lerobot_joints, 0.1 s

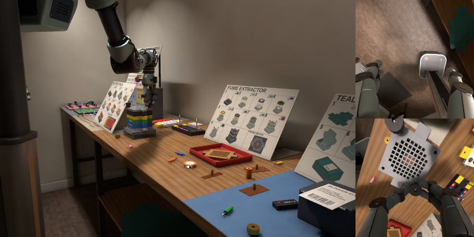R joints 30 6 72 5 -102 17, 570 -283 177, 0 0 -100, 95 -32 0, 16, tips 0 -17 145, 12 15 146, -12 17 146. L joints -5 24 123 27 -115 104, 367 309 221, 0 0 -100, 0 -100 0, 126, tips 0 75 145, 12 -74 147, -12 -74 147. Torso joints 892. Base. Camera -797 -615 350, 97 13 -18, 13 -99 0
{"right_j1.pos": 29.6, "right_j2.pos": 5.9, "right_j3.pos": 71.9, "right_j4.pos": 5.4, "right_j5.pos": -101.7, "right_j6.pos": 16.9, "right_grip.pos": 13, "right_thumb_x.pos": 0.0, "right_thumb_y.pos": -17.4, "right_thumb_z.pos": 145.1, "right_index_x.pos": 11.5, "right_index_y.pos": 15.2, "right_index_z.pos": 146.2, "right_middle_x.pos": -11.5, "right_middle_y.pos": 16.5, "right_middle_z.pos": 146.4, "left_j1.pos": -5.1, "left_j2.pos": 24.3, "left_j3.pos": 123.2, "left_j4.pos": 27.0, "left_j5.pos": -115.0, "left_j6.pos": 104.4, "left_grip.pos": 100, "left_thumb_x.pos": 0.0, "left_thumb_y.pos": 75.1, "left_thumb_z.pos": 145.4, "left_index_x.pos": 11.5, "left_index_y.pos": -74.1, "left_index_z.pos": 146.5, "left_middle_x.pos": -11.5, "left_middle_y.pos": -74.1, "left_middle_z.pos": 146.5, "t1.pos": 891.7, "forward.pos": 0.0, "left.pos": 0.0, "turn_left.pos": 0.0}

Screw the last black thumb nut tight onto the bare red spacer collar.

{"right_j1.pos": 29.6, "right_j2.pos": 5.9, "right_j3.pos": 72.0, "right_j4.pos": 5.5, "right_j5.pos": -101.7, "right_j6.pos": 46.9, "right_grip.pos": 1, "right_thumb_x.pos": 0.0, "right_thumb_y.pos": -6.4, "right_thumb_z.pos": 141.0, "right_index_x.pos": 11.5, "right_index_y.pos": 7.2, "right_index_z.pos": 143.2, "right_middle_x.pos": -11.5, "right_middle_y.pos": 7.5, "right_middle_z.pos": 143.4, "left_j1.pos": -5.1, "left_j2.pos": 24.3, "left_j3.pos": 123.3, "left_j4.pos": 26.9, "left_j5.pos": -115.0, "left_j6.pos": 104.5, "left_grip.pos": 100, "left_thumb_x.pos": 0.0, "left_thumb_y.pos": 75.1, "left_thumb_z.pos": 145.4, "left_index_x.pos": 11.5, "left_index_y.pos": -74.1, "left_index_z.pos": 146.5, "left_middle_x.pos": -11.5, "left_middle_y.pos": -74.1, "left_middle_z.pos": 146.5, "t1.pos": 891.7, "forward.pos": -0.1, "left.pos": 0.2, "turn_left.pos": 0.0}
